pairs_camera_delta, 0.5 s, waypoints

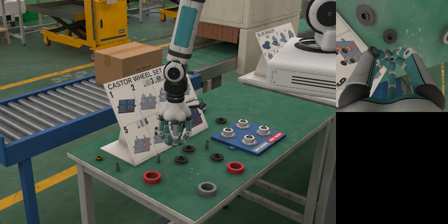R 22 98 1384, -1 92 39, -56 32 -77, 19, tips 0 -17 146, 16 -5 147, 10 14 147, -11 15 146, -18 -5 146. Base. Camera 722, 1 -92 -39

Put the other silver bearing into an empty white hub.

position x=+180 y=-34 z=+82 rotation rx=+0.0 ry=+0.1 rz=-0.2 grip=-15 thumb thumb_x=+0 thumb_y=+6 thumb_z=-3 index index_x=-9 index_y=+3 index_z=-4 middle middle_x=-5 middle_y=-8 middle_z=-5 ring ring_x=+5 ring_y=-7 ring_z=-4 little little_x=+9 little_y=+3 little_z=-5 | base forward=+0 left=+0 turn_left=+0.0
